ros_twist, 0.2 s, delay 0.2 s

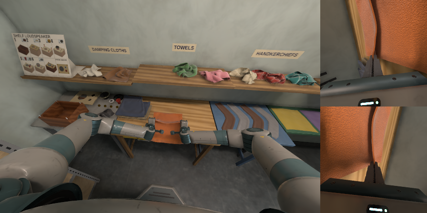R 676 -124 822, 82 0 -57, 57 0 82, 3. L 676 117 823, 82 0 -57, -57 0 -82, 3. Base. Camera 135 8 1607, 67 7 -74, 10 -100 0

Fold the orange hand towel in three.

right_twist: {linear: {x: 0.000, y: 0.000, z: 0.000}, angular: {x: 0.00, y: 0.00, z: 0.00}}
right_gripper: {position: 0.000}
left_twist: {linear: {x: 0.001, y: -0.002, z: 0.002}, angular: {x: 0.00, y: 0.02, z: 0.00}}
left_gripper: {position: 0.000}
cmd_vel: {linear: {x: 0.000, y: 0.000}, angular: {z: 0.00}}
